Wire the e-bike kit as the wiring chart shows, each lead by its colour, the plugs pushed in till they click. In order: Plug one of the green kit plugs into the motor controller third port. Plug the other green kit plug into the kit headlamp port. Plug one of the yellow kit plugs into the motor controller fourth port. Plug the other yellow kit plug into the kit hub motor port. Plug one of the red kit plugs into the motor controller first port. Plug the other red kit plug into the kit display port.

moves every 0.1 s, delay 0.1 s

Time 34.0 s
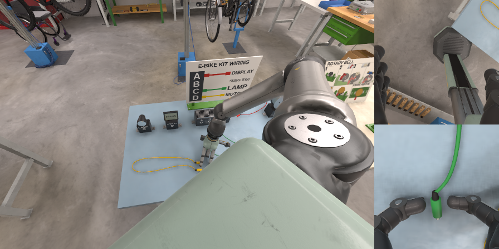C554 R529689347493600501476500403025t500478628i523602630m500520630r477603629e588564348 L400559261500600501579500562126t500576645i523426647m500426647r477426647e390488186 E462554

Rt500500501
Ri500502498
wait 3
R500500499t500502500i500501499m500498500
Rt500505500m500495500
hold
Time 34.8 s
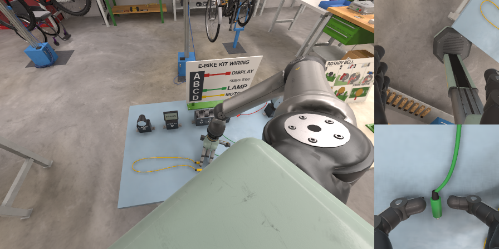C554 R529688347493600501476500403025t500478629i523602630m500520630r477603629e588564348 L400558261500600500579500562126t500576645i523426647m500426647r477426647e390488186 E462554

Rm500496500
Rt500503500m500496500
Rm500496500
Rt500503500m500496500
Rt500503500m500496500
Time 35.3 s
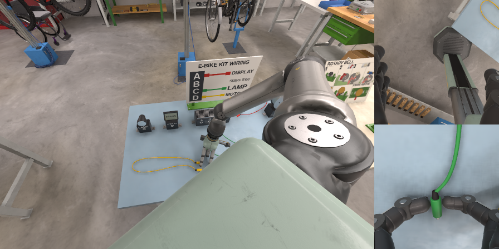C554 R529688347493600501476500403013t500483629i523602630m500514630r477603629e588564348 L400558261500600500579500562126t500576645i523426647m500426647r477426647e390488186 E462554

Rt500504500m500495500
Rt500501499m500496498r500499501
Rt500506496i500498502m500488493r500495504
Rt500511492i500495504m500481486r500494505
Rt500513491i500492506m500480485r500494505
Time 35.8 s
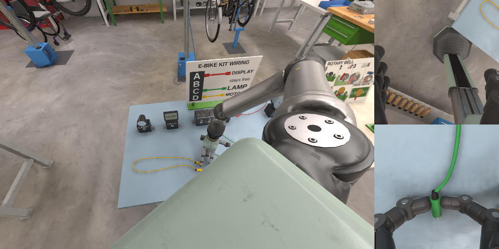C554 R529688347493600501476500403008t500485628i523601630m500511630r477602630e588564348 L400558261500600501579500562126t500576645i523426647m500426647r477426647e390488186 E462554

Rt500514492i500492506m500479486r500494505
Ri500494505m500480487r500494505
Ri500494505r500494505
Ri500494505r500494505
hold
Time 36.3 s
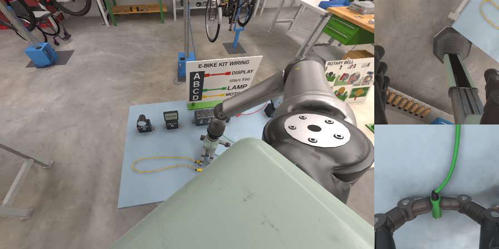C553 R529688347493600500476499403006t500486628i523599632m500510629r477597634e588564348 L400558261500600501579499562126t500576645i523426647m500426647r477426647e391488186 E462554

R501501501502500500500i500493505m500479486r500493505
Ri500492506r500493505
hold
Ri500494505
R501500501
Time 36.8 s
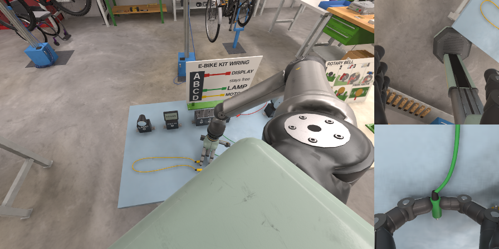C553 R529688347493600500477498403006t500487628i523598633m500510629r477595636e588564348 L400559261500600501579499562126t500576645i523426647m500426647r477426647e391488186 E462554

R501493501i500493505
R500484501i500491506r500494504
R495470500501501500500r500496503
R489460500501503500500
R477465500501507500500r500497502
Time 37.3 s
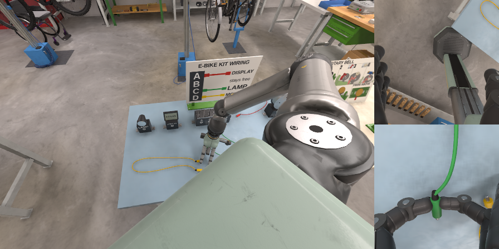C554 R528681347493600501476499403006t500487628i523586642m500510629r477589640e591561346 L400558261500600500579500562126t500576645i523426647m500426647r477426647e390488186 E462554

R464476501500512500500r500499500
R450488504500518500500
R440496506500522500500e439506527
R436499506500524499500r500496502
R436499506501524499500
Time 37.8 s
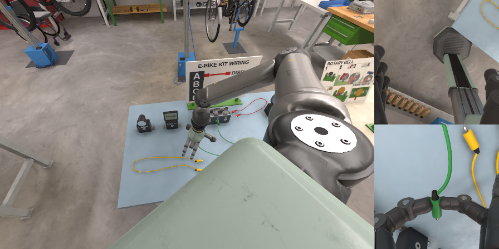C554 R506670349493600504451499413006t500487628i523583643m500510629r477587641e574561355 L400558261500600500579500562126t500576645i523426647m500426647r477426647e390488186 E462554

R436499505501524500500r500494503
R437499505501525501500
R436503507501525501500r500496502
R436508509501525501500
R437512510501524501500r500497501e435513487
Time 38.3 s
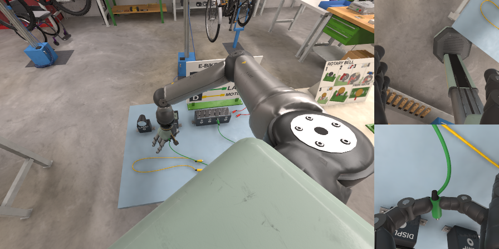C554 R471671354496600507417500444006t500487628i523583643m500510629r477581644e539567360 L400558260500600501579500562126t500576645i523426647m500426647r477426647e391488186 E462554

R439514511501523500500
R447514512501520500500
R459513512501515501500
R474509512501509501500
R487505510501504501500
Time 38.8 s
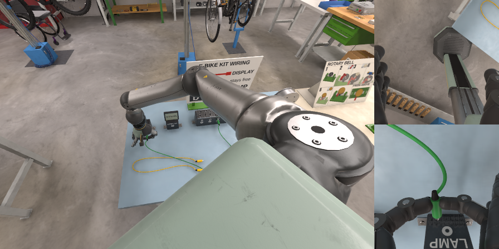C554 R441678360499600508402500481006t500487628i523583643m500510629r477578645e508574350 L401559260500600501579499562126t500576645i523426647m500426647r477426647e392488185 E462554

R496501507
hold
hold
hold
hold
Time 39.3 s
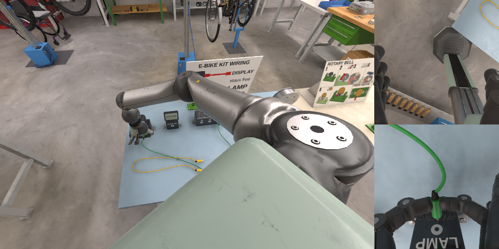C554 R437680362499600509401500484006t500487628i523583643m500510629r477578645e503575347 L401559260500600501579499562126t500576645i523426647m500426647r477426647e391488185 E462554

hold
R502499500
hold
hold
R502499499
hold
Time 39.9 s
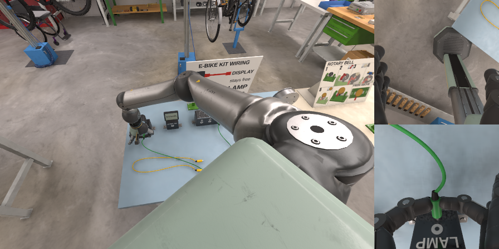C554 R437680363498600509401500484006t500487628i523583643m500510629r477578645e503575347 L401559260500600501579499562126t500576645i523426647m500426647r477426647e391488185 E462554

hold
hold
R501500502
R501500505499501500500
R502500506
R501499507
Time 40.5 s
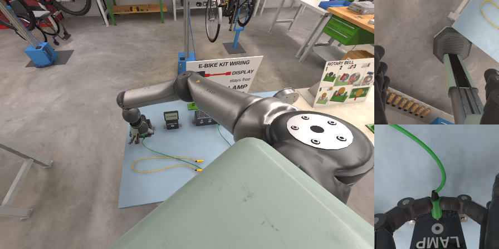C554 R437680363499600509401500485006t500487628i523583643m500510629r477578645e503575347 L401559260500600501579499562126t500576645i523426647m500426647r477426647e391488185 E462554

R501499507
R500499507
R501499507
R501499506
R500499505
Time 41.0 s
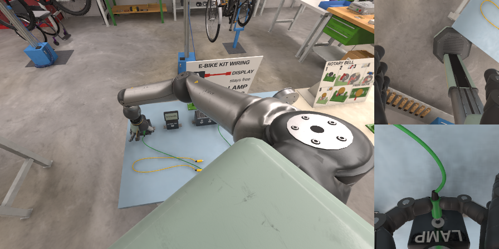C554 R437680368499600508401500485006t500487628i523583643m500510629r477578645e501575346 L401559260500600501579499562126t500576645i523426647m500426647r477426647e391488185 E462554

R500499505
R501499506502500501500
R501498507504500501500
R501498509504501501500
R500498510504501501500
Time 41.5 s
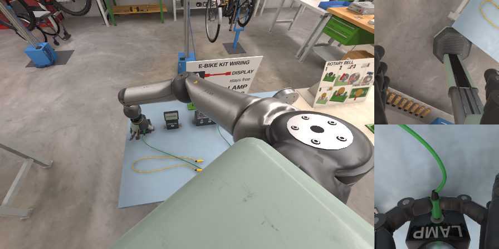C553 R436680370498599510401500485006t500487628i523583643m500510629r477578645e501575346 L400559260500600501579499562126t500576645i523426647m500426647r477426647e391488186 E462554

R500499512
R500499513
hold
R501498509
hold
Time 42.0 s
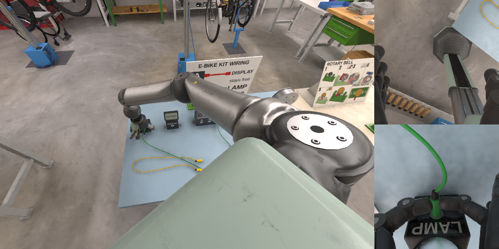C553 R435680373498599513401500485006t500487627i523583643m500510629r477578645e500575347 L400559261500600501579499562126t500576645i523426647m500426647r477426647e391488187 E462554

hold
R501499503
R502499498
R502499498
hold
hold
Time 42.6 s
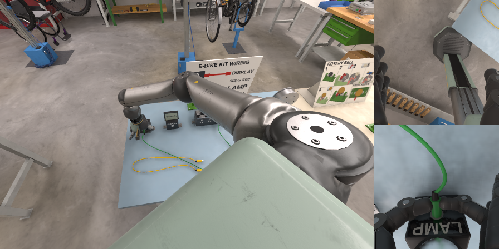C554 R436680371497599514401499485006t500487628i523583643m500510629r477578645e502575346 L400559261500600500579499562126t500576645i523426647m500426647r477426647e391488186 E462554

hold
hold
hold
hold
hold
hold
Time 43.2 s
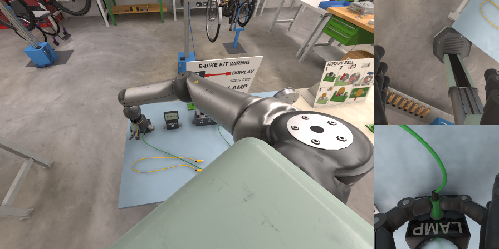C554 R436680371497599514401499486006t500487628i523583643m500510629r477578645e502575346 L401559260500600501579499562126t500576645i523426647m500426647r477426647e391488185 E462554

R502499498
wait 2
Rt500507497i500503498m500488494
R501499499t500499500i500501500m500499500
Rm500499500
Rm500500499
R502500500t500500499m500500499
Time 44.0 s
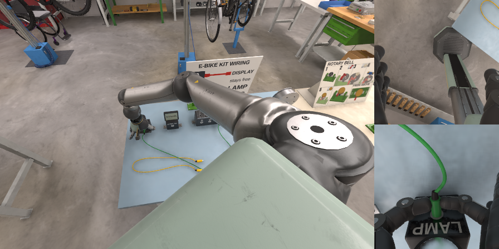C554 R436680371497599514401499485009t500485628i523583644m500511630r477578645e502575346 L401559260500600501579499562126t500576645i523426647m500426647r477426647e391488185 E462554

R502499500t500499499m500501499r500502499
R502495498t500495500i500504497m500506500r500506497
R502490496t500490501i500511493m500511500r500515492
R504485490t500488502i500514490m500513500r500517490
R508482483500501500500t500488502i500513490m500512500r500516490e507491508
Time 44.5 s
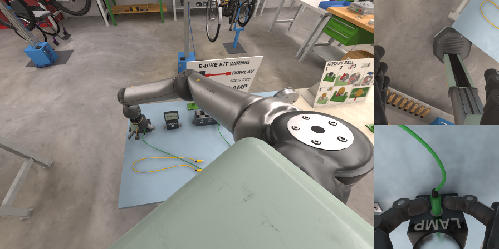C554 R436678370497599514401499485022t500479628i523590639m500519630r477587640e503574347 L401559260500600501579499562126t500576645i523426647m500426647r477426647e391488185 E462554

R517485475499506500500t500488503i500509493m500511501r500511492e514493510
R528488471499513500500t500490503i500506495m500509503r500507494e523497512
R541491469498522500500t500494502e530500513
R552493470497529500500r500502498e532492514
R558496473497532500500i500501499r500502498e535485514
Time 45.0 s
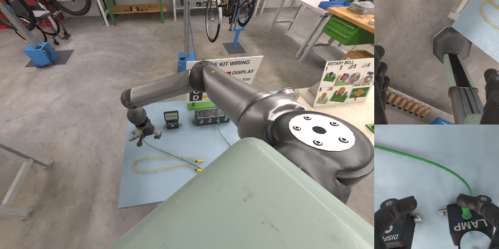C554 R451671356500599512401499511049t500466631i523601630m500533633r477599632e515571354 L401558260500600501579499562126t500576645i523426647m500426647r477426647e391488185 E462554

R562498475497534500500t500499500m500501500e540486513
R561500477497534501500e545497509
R562502479497534501500i500502498e552504505
R562506481497534501500e555506501
R563510482497534502500r500503498e558506496
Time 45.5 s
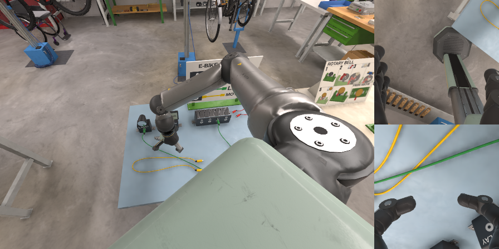C554 R484671343504600506427499568051t500465632i523601631m500534633r477598633e540567360 L400559260500600501579499562126t500576645i523426647m500426647r477426647e391488185 E462554

R560515483498533502500e559509491
R556519485498532502500r500504496e557510486
R546519488499527502500
R534516491499521501500
R520511494499512501500
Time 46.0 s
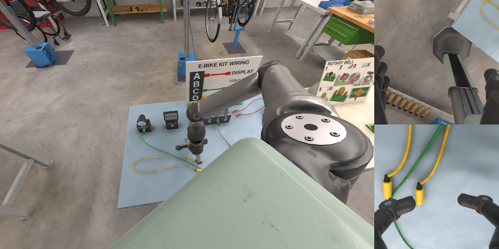C554 R512680335502600501476500597052t500465632i523601631m500534633r477602630e570571355 L400558260500600501579499562126t500576645i523426647m500426647r477426647e390488186 E462554

R509507497500505500500
hold
R501500499500500500500
hold
hold
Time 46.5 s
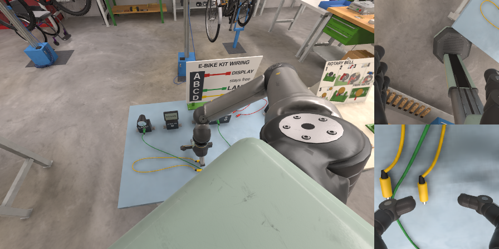C554 R516683334502600500484500599052t500465631i523601631m500534633r477602629e576572352 L400559261500600500579499562126t500576645i523426647m500426647r477426647e391488186 E462554

hold
R500500499
R499501499
R498502498
R497503498
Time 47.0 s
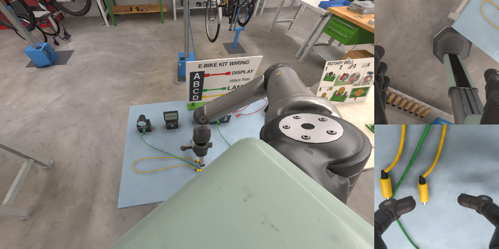C554 R516683334502600500483500599052t500465631i523601631m500534633r477602629e575572352 L400558261500600501579500562126t500576645i523426647m500426647r477426647e391488186 E462554

R497504499
R497504499501500500500
R497504498
R498504498
R499504499
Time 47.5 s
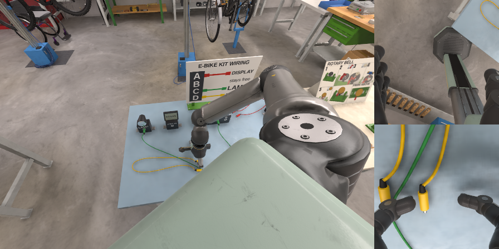C554 R514686334502600501483500599052t500465631i523601631m500534633r477602629e573574353 L400559260500600500579500562126t500576645i523426647m500426647r477426647e391488186 E462554

R499505499
R500505499
R501504499
R500499499
hold
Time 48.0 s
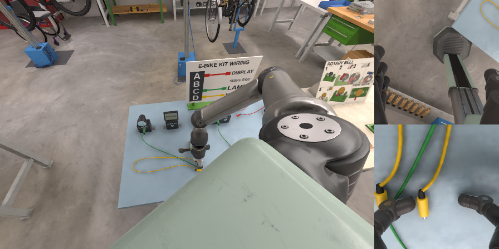C553 R514688334502600501483500599052t500465631i523601631m500534632r477602629e572575353 L400559261500600501579499562126t500576645i523426647m500426647r477426647e391488186 E462554

hold
hold
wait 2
R501500499t500502498i500502498m500498498
Rt500505498m500495498
R501501500t500505498m500495498
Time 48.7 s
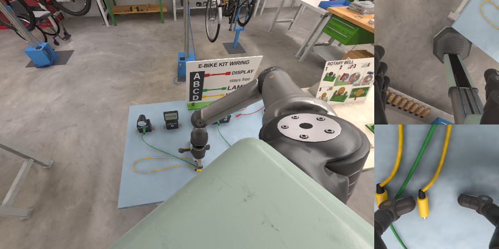C554 R514688334502600501483500599050t500465631i523601631m500533632r477602629e572575353 L400559260500600500579500562126t500576645i523426647m500426647r477426647e391488186 E462554

Rm500495499
Rm500495500
Rm500495500
R500500499t500504500m500495500
Rt500506500m500495500
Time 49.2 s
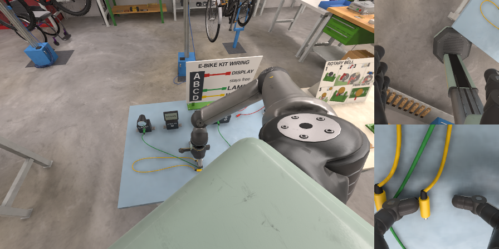C554 R514688334502600501483500599039t500469629i523600631m500526631r477602629e572575353 L400559261500600501579500562126t500576645i523426647m500426647r477426647e391488186 E462554

R500500499m500495500
Rt500504500m500495500
R500500499t500503500m500495500
R501501499t500503500m500495500
Rt500504500m500495500
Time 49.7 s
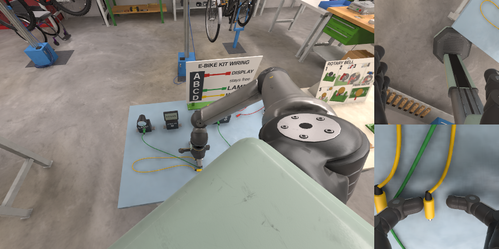C554 R513688334502600501484500599026t500475629i523601631m500518631r477602629e572576353 L400559261500600501579499562126t500576645i523426647m500426647r477426647e391488186 E462554

Rt500504500m500495500
Rt500504500m500495500
Rt500504500m500495500
Rt500504500m500495500
Rt500504500m500495500
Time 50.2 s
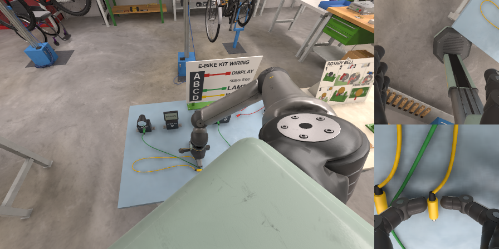C554 R514689334501600501484500599014t500480629i523601631m500511630r477602629e572576353 L400559261500600501579499562126t500576645i523426647m500426647r477426647e391488186 E462554

Rt500504500m500495500
Rt500502499m500497498
Rt500507496i500499501m500489493r500497503
Rt500512492i500496503m500481486r500494505
Rt500513492i500493506m500479485r500494505
Rt500515492m500479485r500494505
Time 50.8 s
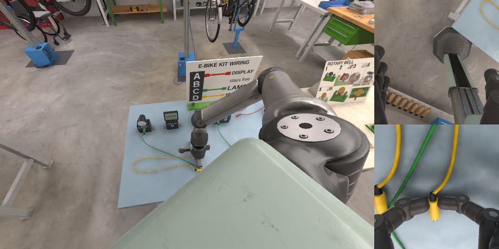C554 R514689334501600501484499599007t500483628i523601631m500507629r477600631e572576353 L400559261500600501579499562126t500576645i523426647m500426647r477426647e391488186 E462554

Rm500479486r500494505
Ri500492506r500494505
R501501498i500491507r500494505
hold
R501500497i500493505r500494505
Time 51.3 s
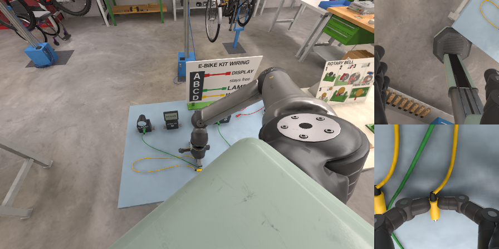C554 R513688334501600502484498599006t500484628i523598633m500507630r477597634e572576352 L400559261500600501579500562126t500576645i523426647m500426647r477426647e391488186 E462554

R501493497i500491506m500478485r500492506
R502483498
R503470501499499500500
R505460503500497500500e515484499
R511466508502492500500e521486495
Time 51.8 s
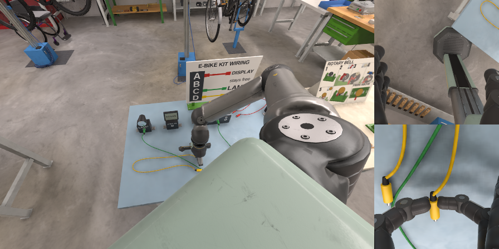C554 R514681334501600501483499599006t500484628i523585642m500507630r477590640e575572352 L400559260500600500579499562126t500576645i523426647m500426647r477426647e391488186 E462554

R519477514505486501500
R525488519507480502500
R529496523509475504500
R531500524509472505500
R532500525509472506500
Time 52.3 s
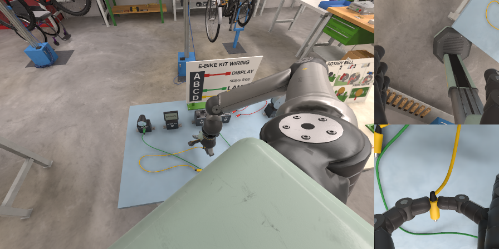C554 R525670343496599511454488588006t500484628i523584643m500507630r477589640e593563345 L400559260500600501579499562126t500576645i523426647m500426647r477426647e391488186 E462554

R531499525509472508500
R531499525508472509500
R531500527507472510500
R531501528506472510500
R531504528505472511500
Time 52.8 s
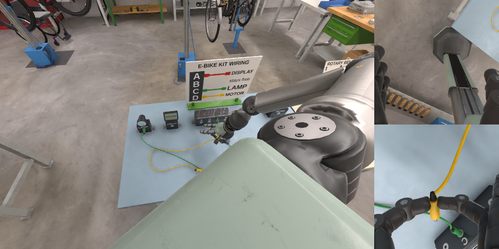C553 R541670358474595519420468550006t500484628i523584643m500507630r477589640e612550328 L400559261500600501579499562126t500576645i523426647m500426647r477426647e390488186 E462554

R530508528504472512500
R529512528503472512500
R527515528502473511500
R521515525501477509500
R516513521500483507500
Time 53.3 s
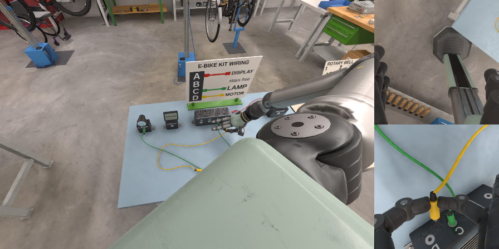C554 R556676374448586504414448502006t500484628i523584643m500507630r477589640e611551329 L400559261500600501579500562126t500576645i523426647m500426647r477426647e390488186 E462554

R509509515500490504500
R503505509500496501500
R500501503
hold
hold
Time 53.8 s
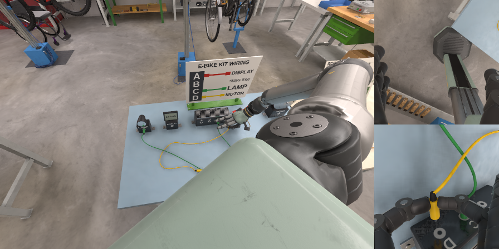C554 R561680381443582494419443487006t500484628i523584643m500507630r477589640e605559335 L400559260500600500579500562126t500576645i523426647m500426647r477426647e390488185 E462554

hold
hold
hold
R499499499
hold
